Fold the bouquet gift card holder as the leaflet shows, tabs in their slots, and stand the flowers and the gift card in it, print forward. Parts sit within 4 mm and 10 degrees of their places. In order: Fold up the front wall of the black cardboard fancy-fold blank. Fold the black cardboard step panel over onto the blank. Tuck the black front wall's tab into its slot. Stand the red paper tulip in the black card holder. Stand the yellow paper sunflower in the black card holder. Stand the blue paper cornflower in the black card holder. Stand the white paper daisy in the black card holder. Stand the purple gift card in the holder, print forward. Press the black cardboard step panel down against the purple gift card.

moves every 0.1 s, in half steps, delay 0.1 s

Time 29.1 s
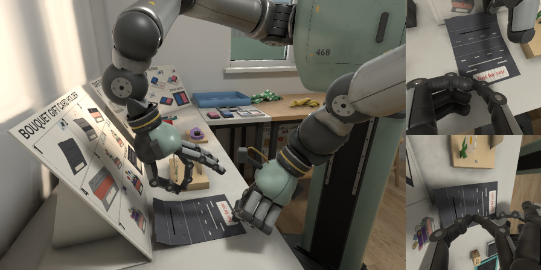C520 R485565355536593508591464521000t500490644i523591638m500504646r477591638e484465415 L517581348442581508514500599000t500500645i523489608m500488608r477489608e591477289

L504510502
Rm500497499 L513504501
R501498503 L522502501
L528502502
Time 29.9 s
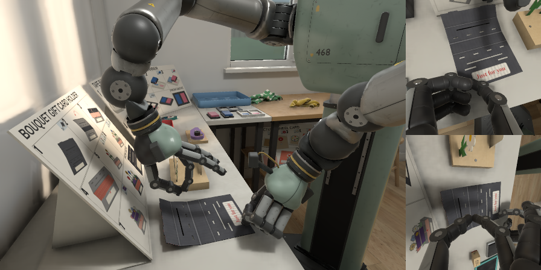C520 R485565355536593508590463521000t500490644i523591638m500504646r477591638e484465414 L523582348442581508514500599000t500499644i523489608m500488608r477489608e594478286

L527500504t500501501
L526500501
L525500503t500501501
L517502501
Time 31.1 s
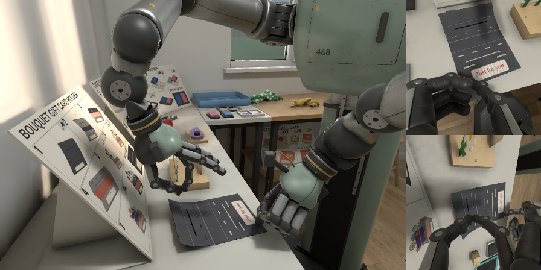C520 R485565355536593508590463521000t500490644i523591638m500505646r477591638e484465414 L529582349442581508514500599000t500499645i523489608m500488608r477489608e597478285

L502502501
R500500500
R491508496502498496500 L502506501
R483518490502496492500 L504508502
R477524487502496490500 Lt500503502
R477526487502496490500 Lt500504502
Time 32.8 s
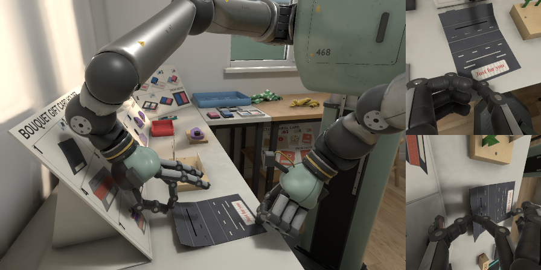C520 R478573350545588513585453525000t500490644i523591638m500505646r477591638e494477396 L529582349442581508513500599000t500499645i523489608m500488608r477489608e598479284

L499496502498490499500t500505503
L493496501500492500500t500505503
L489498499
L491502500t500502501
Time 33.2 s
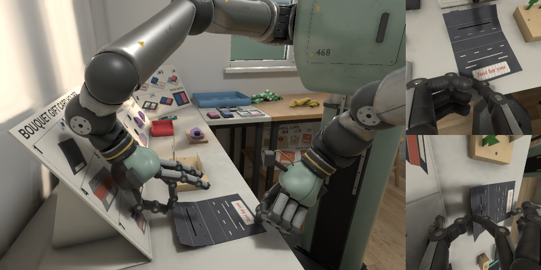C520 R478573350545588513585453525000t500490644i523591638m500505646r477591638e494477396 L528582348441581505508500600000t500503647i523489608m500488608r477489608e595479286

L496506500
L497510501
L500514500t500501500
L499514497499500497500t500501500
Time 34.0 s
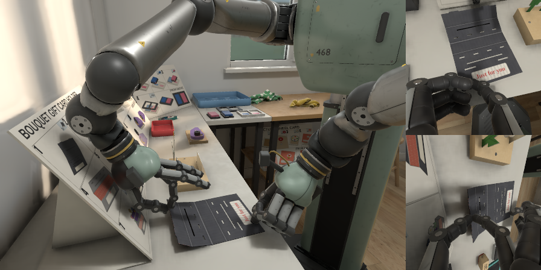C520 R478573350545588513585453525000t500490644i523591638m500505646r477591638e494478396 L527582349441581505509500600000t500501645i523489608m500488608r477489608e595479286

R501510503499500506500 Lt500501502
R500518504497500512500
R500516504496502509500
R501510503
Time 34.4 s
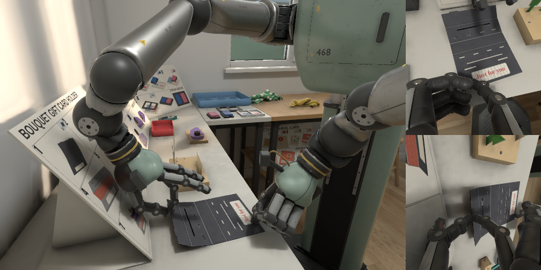C520 R477576351540591511587458525000t500490644i523591638m500505646r477591638e491477400 L527582349441581505509500600000t500500645i523489608m500488608r477489608e595479286

R505506503501500498500 Lt500501501
R509504500503500495500
R508502502503500493500
R509502504502500490500
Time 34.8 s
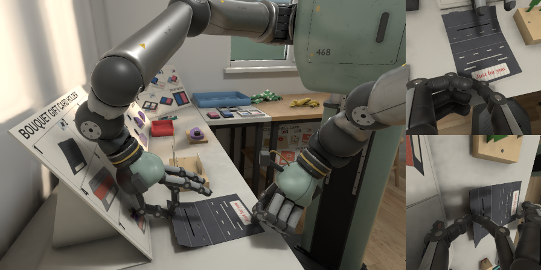C520 R478577351543590512586455524000t500490644i523591638m500503645r477591638e492479398 L527582349441581505509500600000t500500645i523489608m500488608r477489608e595479286

R511494505t500504499i500502499m500493498r500502499
R514488504t500505499i500503498m500493498r500503498
R519488507501500503500i500504498m500495498r500504498
R525490507499500506500t500506498i500503498m500495497r500503498
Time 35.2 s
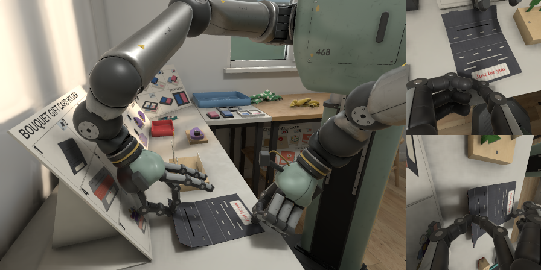C520 R480575352544589513585454524000t500490645i523594636m500501646r477594636e492477399 L527582349441581505509500600000t500500645i523489608m500488608r477489608e595479286

R529492509497500512500t500507497m500492496
R535496510495498515500t500510496m500490495
R537502511494498522500i500499501m500488494r500499501e466492555
R537508511492500527500t500511496i500498501m500486493r500498501e470496554
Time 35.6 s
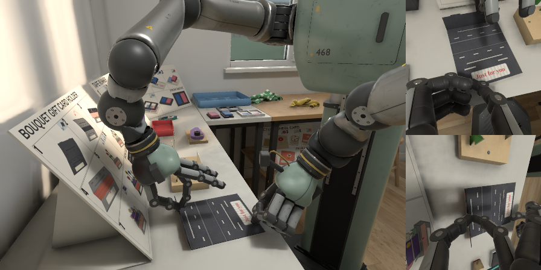C520 R486574353533594510590466526000t500490644i523595635m500503646r477595635e485473411 L527582349441581505509500600000t500500645i523489608m500488608r477489608e595479286

R535516510490500531500m500485492
R530520507490500531500t500506498m500490496
R522522504493500525500t500502499i500498502m500497498r500498502
R516520503493500519500t500502499m500496498
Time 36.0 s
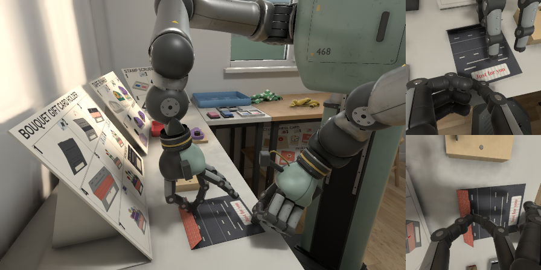C520 R492578355512599504595488527000t500491645i523593637m500504647r477593637e481472418 L527582349441581505509500600000t500500645i523489608m500488608r477489608e595479286

R514520504496500514500t500502499m500497498
R512520503496500509500i500499500r500499500
R508512502497500505500i500501499m500497498r500501499
Rt500507496m500489494
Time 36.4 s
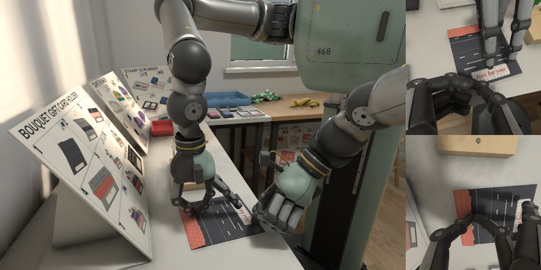C520 R493580355503600500596497527000t500490644i523591638m500504646r477591638e481473418 L527582349441581505509500600000t500500645i523489608m500488608r477489608e595479286

Rt500508496i500501499m500488493r500501499
R504510502t500509496m500487493
Rt500509496m500487493 Lt500502502
Rt500503499i500493504m500496498r500493504
Rt500501500i500494504m500499500r500494504
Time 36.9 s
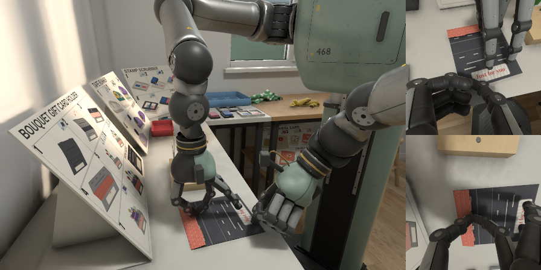C520 R493580355503600500596497527000t500490643i523592637m500503645r477592637e481473418 L527582349441581505509500600000t500500645i523489608m500488608r477489608e595479286

Rt500500499i500496503m500499500r500496503
Rt500510495i500501499m500484491r500501499
Rt500512494i500502499m500481488r500502499
Rt500513494m500481488
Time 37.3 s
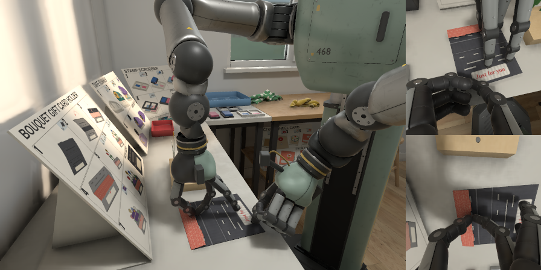C520 R493581355503600501596497527000t500490643i523587640m500503645r477587640e481473418 L527582349441581505509500600000t500500645i523489608m500488608r477489608e595479286

R508504502t500507497i500493504m500490494r500493504
R512488503503500495500t500491502i500514490m500508503r500514490
R515470505503500493500i500513491m500515503r500513491
R510452502503500488500t500488502i500513491m500517503r500513491
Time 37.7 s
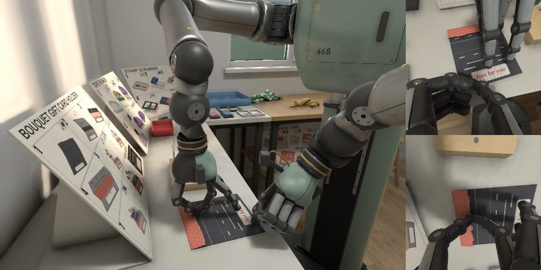C520 R494579356505600502596495527000t500488643i523592637m500505645r477592637e481472419 L527582349441581505509500600000t500500645i523489608m500488608r477489608e595479286

R500448500505500485500t500488501i500506495m500516501r500506495
R478460494506500483500t500489501i500503497m500512500r500503497 Lt500503502
R460478490506500483500t500490500m500511499
R455498488504500482500t500490500m500510500
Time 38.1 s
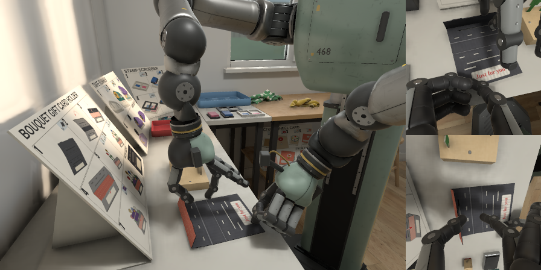C520 R492570355516599505595484527030t500475645i523601631m500523647r477601631e481469419 L527582349441581505509500600000t500500645i523489608m500488608r477489608e595479286

R459516488504500486500t500490500i500503497m500510500r500503497
R477534492502500492500t500489500m500510500
R496542498502500496500t500490500m500509500
R516526508501500498500t500493500
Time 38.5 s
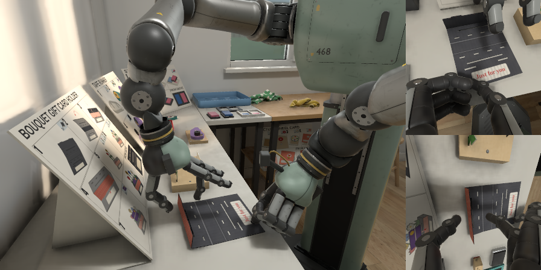C520 R486575353525597507593474526052t500464645i523600631m500534647r477600631e483474414 L527582349441581505509500600000t500500645i523489608m500488608r477489608e595479286

R525502507
R519494507t500499500
Rm500500499
hold
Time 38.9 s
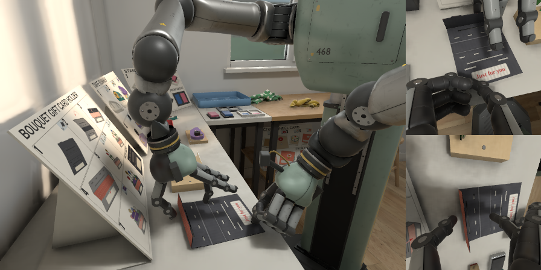C520 R489576354525597507593474526061t500460645i523600631m500539647r477600631e482474416 L527582349441581505508500600000t500500645i523489608m500488608r477489608e595479286

hold
hold
Lt500502501
hold
hold
R501500498
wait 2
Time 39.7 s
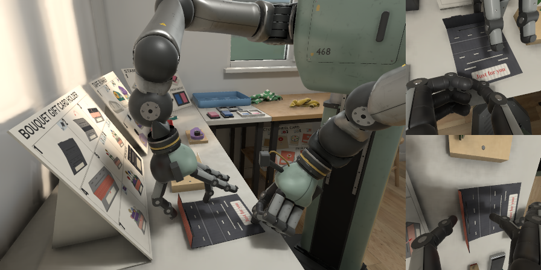C520 R489576354525597507593474526061t500460645i523600631m500538646r477600631e482474415 L527582349441581505509500600000t500500645i523489608m500488608r477489608e595479286

Lt500501502
hold
R505506504498500508500e498494504
R512518508495500520500e494494513
R518522509493500525500
R519516507493500523500
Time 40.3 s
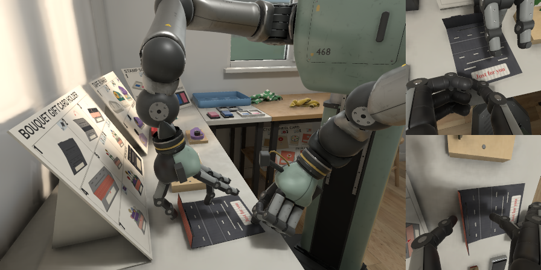C520 R491579355516599505595483527061t500460645i523600631m500538646r477600631e481474418 L527582349441581505509500600000t500500645i523489608m500488608r477489608e595479286

R514508504496500514500
R508500502498500504500
R506492501501500494500 Lt500502501
R504484500503500484500t500502500
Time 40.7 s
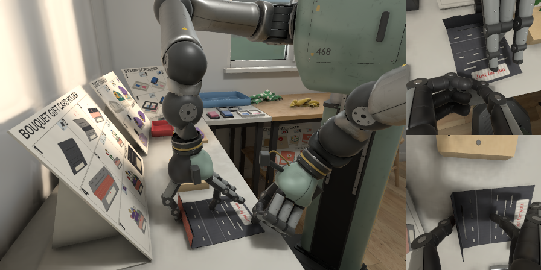C520 R493580356508600503596492527062t500459645i523600631m500538646r477600631e481473419 L527582349441581505509500600000t500499645i523489608m500488608r477489608e595479286

R504480502506500478500
R505478503507500477500
R506478501508500477500t500504500
R508480502507500481500
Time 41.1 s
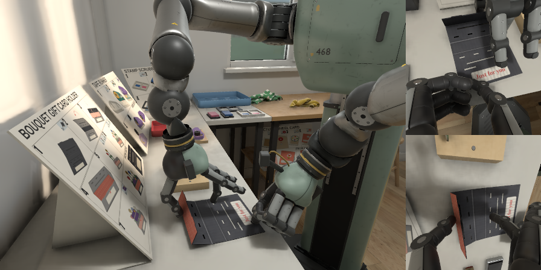C520 R493576356523597506594476526063t500457645i523600631m500538646r477600631e481473418 L527582349442581505509500600000t500500645i523489608m500488608r477489608e595479286

R506484501503500488500t500505500
R500490500500500500500t500506500
R493502497498500510500t500507500
R485516495496500514500t500506500
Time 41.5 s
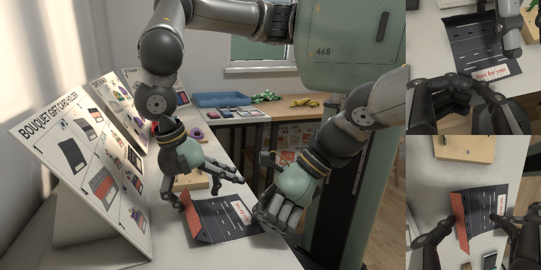C520 R493573356528596508592471525061t500460645i523600631m500538646r477600631e481472418 L527582349441581505509500600000t500500645i523489608m500488608r477489608e595479286

R484518497498500510500t500503500
Rt500499500
Rt500497500
hold
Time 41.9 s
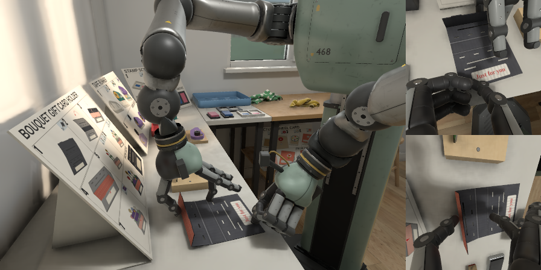C520 R491576355522597506594477526058t500463645i523600631m500538646r477600631e481473417 L527582349441581505509500600000t500500645i523489608m500488608r477489608e595479286

hold
hold
Lt500501502
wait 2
R503514499498500510500
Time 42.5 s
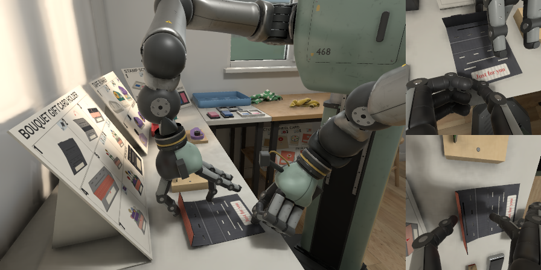C520 R491576355522597506594477526060t500461645i523600631m500538646r477600631e481473417 L527582349441581505509500600000t500499645i523489608m500488608r477489608e595479286

R504526500495500520500
R510524502494500522500
R512514503494500517500
R512506503
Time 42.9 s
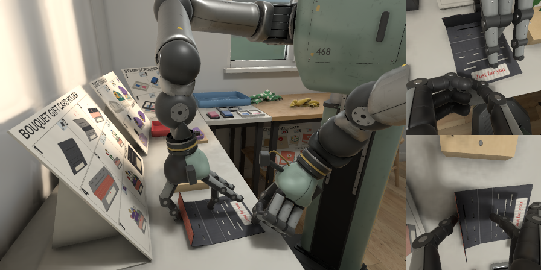C520 R492580355508600503596491527060t500461645i523601631m500538646r477601631e481474418 L527582349441581505509500600000t500499645i523489608m500488608r477489608e595479286

R510498502500500500500 Lt500502501
R508488502503500488500
R505480503505500480500
R504478502506500478500t500504500 Lt500502502
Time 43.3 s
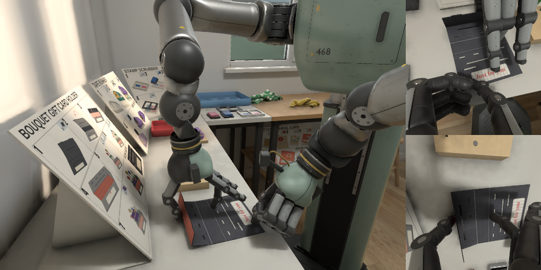C520 R493578356515599504595485526064t500457645i523601631m500538646r477601631e481474419 L527582349442581505509500600000t500500645i523489608m500488608r477489608e595479286

R506478501506500478500
R508480502506500478500t500506500
R508482502506500483500
R502488501503500493500t500507499 Lt500503502
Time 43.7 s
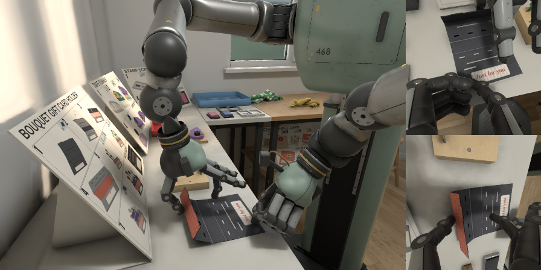C520 R494574356528596508592471525064t500457645i523601631m500538646r477601631e481473418 L527582349442581505509500600000t500499645i523489608m500488608r477489608e595479286

R495494497500498504500t500508499
R486508496497500512500
R485518495496500514500t500506499
R489516499t500502500
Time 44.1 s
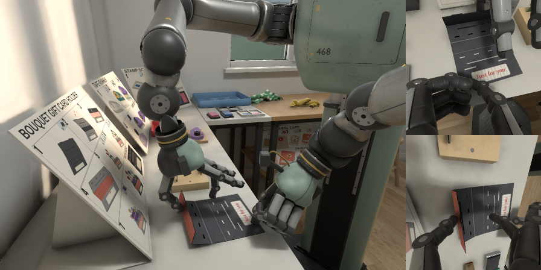C520 R492575355523597506594477526057t500464644i523601631m500538646r477601631e481473418 L527582349441581505508500600000t500500645i523489608m500488608r477489608e595479286

Rt500498501
Rt500496501
R500498500
hold
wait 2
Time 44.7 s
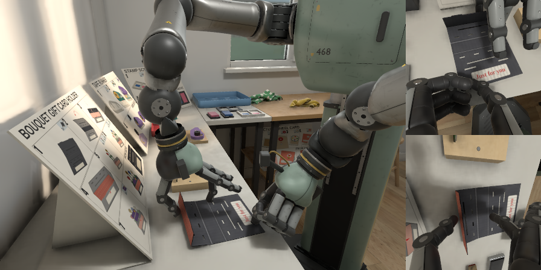C520 R491576355522597506594478526060t500461645i523601631m500538646r477601631e481474417 L527582349441581505509500600000t500500645i523489608m500488608r477489608e595479286

R504512502498502510500e499498502
R507524503493502519500e497500507
R509522504494502522500
R512514503494500517500
